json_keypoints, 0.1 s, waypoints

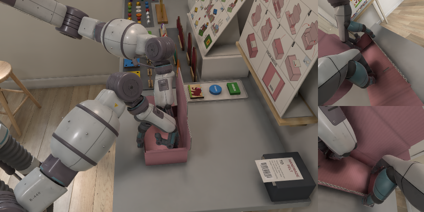R 574 -72 49, -14 -12 -98, 98 -19 -11, 60, tips 23 2 153, 26 110 156, 9 55 90. L 618 95 23, 16 7 -98, 0 100 8, 0, tips 23 -43 154, 26 -60 153, 9 -55 79. Base. Camera 553 -675 775, 3 74 -67, 100 -7 -2
{"right": {"points": [590.6, -57.5, 166.7, 534.9, -64.0, 53.2, 613.4, -79.3, 44.1], "thumb": [22.8, 1.6, 152.7], "index": [25.7, 110.3, 155.7], "middle": [8.9, 54.5, 90.4]}, "left": {"points": [599.4, 86.2, 141.3, 618.4, 105.1, 23.9, 618.4, 85.2, 22.4], "thumb": [23.2, -42.8, 154.2], "index": [25.8, -60.4, 153.0], "middle": [8.6, -55.5, 78.7]}, "base": [0.0, 0.0, 0.000]}

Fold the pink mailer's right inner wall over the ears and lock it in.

{"right": {"points": [592.2, -70.8, 166.2, 540.4, -78.8, 51.7, 615.0, -94.9, 44.7], "thumb": [21.8, 6.3, 153.0], "index": [22.3, 112.1, 155.5], "middle": [8.9, 54.5, 91.7]}, "left": {"points": [598.8, 88.9, 117.1, 617.0, 109.6, -0.2, 617.0, 88.8, -2.0], "thumb": [23.8, -58.9, 149.6], "index": [26.7, -55.1, 150.8], "middle": [8.6, -55.6, 78.6]}, "base": [0.2, -0.1, 0.000]}
